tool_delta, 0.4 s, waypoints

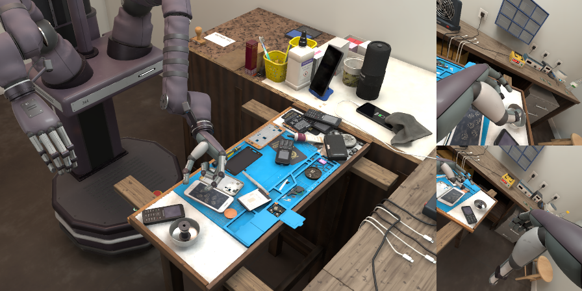R -387 684 779, 0 100 0, 71 0 -70, 114, tips 15 -24 137, 21 109 141, 4 109 141, -13 110 136, -28 111 118. L -57 809 795, -38 42 -83, -91 -1 42, 27, tips 15 -11 140, 15 -72 141, 7 -35 79, -9 -32 70, -22 -32 63. Camera 933, 0 65 76, 100 1 0

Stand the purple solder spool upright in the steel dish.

R500500500500500500500 L502500498500500500499t500500500i500500500m500500499r500500499l500500500
